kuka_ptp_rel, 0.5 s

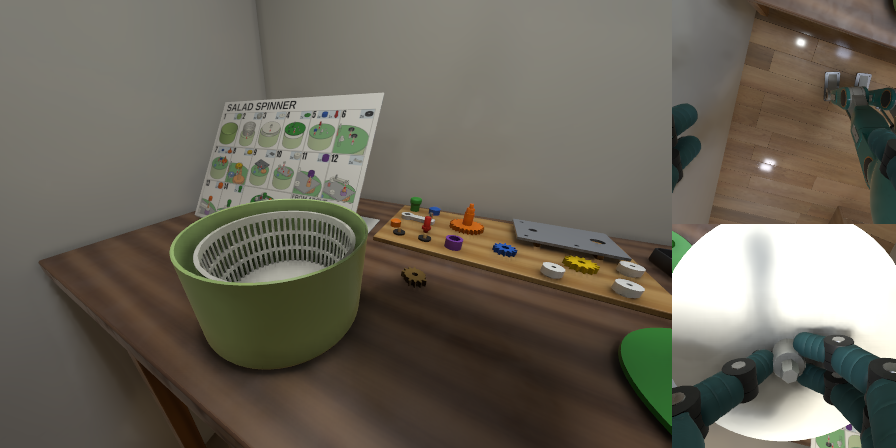R joints 125 45 -67 94 122 -103 -14, 359 -18 369, -1 1 -100, -13 99 1, 11, tips 0 -14 145, 12 14 146, -12 15 146. L joints 90 128 -55 127 -56 101 -63, 233 419 302, 1 0 -100, -1 -100 0, 112, tips 0 65 146, 12 -64 147, -12 -64 147. Torso joints 477. Base. Head 14 24. Camera 198 22 215, 89 22 -41, 24 -97 0

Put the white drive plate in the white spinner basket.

R: PTP_REL {A1 11.89, A2 -18.89, A3 -7.00, A4 -31.55, A5 2.20, A6 -3.79, A7 -12.46}
R: GRIP(0.0)
L: PTP_REL {A1 -0.04, A2 -0.05, A3 -0.04, A4 -0.01, A5 -0.03, A6 -0.02, A7 0.01}
